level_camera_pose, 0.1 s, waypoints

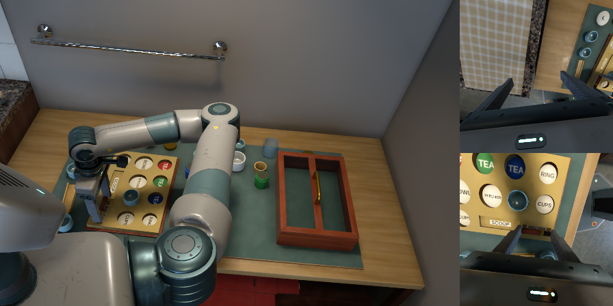R -302 956 655, 0 100 0, -9 0 -100, 79. L -678 735 720, 0 100 0, 96 0 27, 128. Base. Camera 1015, 6 73 68, 100 -8 0
R425739414500600500491500400079 L330684430500600500596500527128 B500500500

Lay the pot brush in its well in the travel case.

R425740414500600500491500400069 L331684430500600500596500527128
